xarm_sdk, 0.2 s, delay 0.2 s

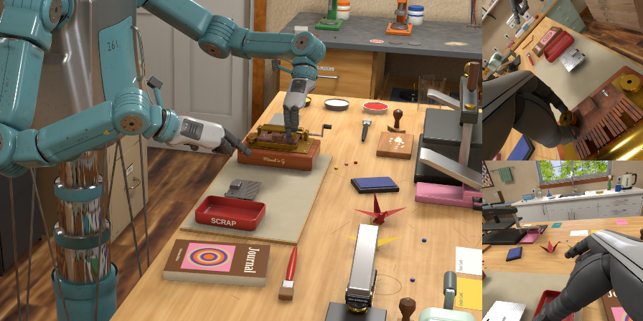R 438 -250 182, 15 74 -65, 99 -16 5, 72, tips 15 -12 123, 16 106 124, 6 44 75. L 513 139 91, 0 0 -100, -1 100 0, 15, tips 15 -26 125, 15 -67 126, 6 -44 70. Base. Camera 843 -1717 755, -22 90 -36, 97 25 2
right.set_servo_cartesian([438.3, -250.2, 182.0, 175.2, -49.1, 84.6])
right.set_gripper_position(637)
right.move_thumb(15.1, -12.3, 123.0)
right.move_index(15.6, 105.5, 123.8)
right.move_middle(6.2, 43.7, 74.6)
left.set_servo_cartesian([512.7, 138.7, 91.5, -179.9, -0.1, -179.6])
left.set_gripper_position(128)
left.move_thumb(15.1, -26.1, 124.5)
left.move_index(15.1, -67.0, 125.6)
left.move_middle(6.3, -44.1, 70.5)
base.move(0.0, 0.0, 0.0)

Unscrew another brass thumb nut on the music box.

right.set_gripper_position(633)
right.move_thumb(15.0, -12.0, 123.1)
right.move_index(15.7, 105.6, 124.2)
right.move_middle(5.7, 43.0, 75.4)
left.set_servo_cartesian([512.7, 138.6, 91.7, -179.9, -0.1, -179.5])
left.set_gripper_position(67)
left.move_thumb(-2.3, -31.7, 124.1)
left.move_index(31.6, -61.5, 125.2)
base.move(-0.1, 0.1, 0.0)
